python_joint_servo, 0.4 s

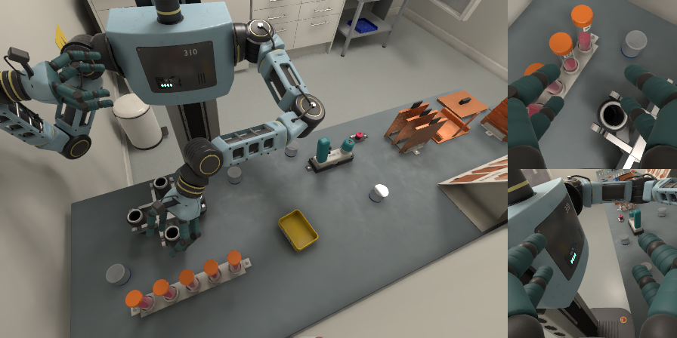R joints 14 30 35 140 -38 99 -92, 225 -175 1187, -18 97 -16, 95 13 -29, 85, tips 19 -51 131, 19 51 131, -19 51 131, -19 -51 131. L joints 72 20 -75 95 -124 60 -64, 545 -93 969, 44 -53 -73, -76 -65 0, 59, tips 19 37 131, 19 -38 131, -19 -38 131, -19 38 131. Torso joints 670. Base. Camera 770 40 1541, -54 16 -82, 23 97 4
right.servo_j([0.236, 0.518, 0.606, 2.442, -0.672, 1.721, -1.609])
right.gripper.move(0.085)
right.move_thumb(0.019, -0.051, 0.131)
right.move_index(0.019, 0.051, 0.131)
right.move_middle(-0.019, 0.051, 0.131)
right.move_ring(-0.019, -0.051, 0.131)
left.servo_j([1.259, 0.341, -1.304, 1.665, -2.160, 1.049, -1.123])
left.gripper.move(0.059)
left.move_thumb(0.019, 0.037, 0.131)
left.move_index(0.019, -0.038, 0.131)
left.move_middle(-0.019, -0.038, 0.131)
left.move_ring(-0.019, 0.038, 0.131)
torso.move(0.670)
base.move(0.000, 0.000, 0.000)

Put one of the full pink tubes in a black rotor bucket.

right.servo_j([0.236, 0.518, 0.607, 2.443, -0.670, 1.720, -1.609])
right.move_index(0.019, 0.050, 0.131)
right.move_middle(-0.019, 0.050, 0.131)
right.move_ring(-0.019, -0.050, 0.131)
left.servo_j([1.300, 0.240, -1.276, 1.304, -2.076, 0.950, -1.314])
left.move_ring(-0.019, 0.039, 0.131)
